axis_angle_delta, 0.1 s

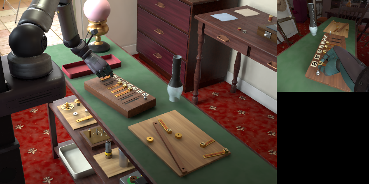R 507 259 69, 54 6 -84, 8 -100 -1, 3, tips 16 34 124, 16 59 125, 7 45 62, -10 42 56, -22 41 51. Base. Camera -311 -1161 940, 49 71 -51, 83 -56 2

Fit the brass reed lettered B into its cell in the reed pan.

position: 0.0 -0.1 -1.0; rotation: 0.65 0.66 -0.39 0.2; gripper: 0.0; thumb: 0.2 1.6 -0.6; index: 0.2 -1.6 -0.6; ring: -0.1 0.0 0.1; little: 0.0 0.0 0.0
base: 0.0 0.0 0.0
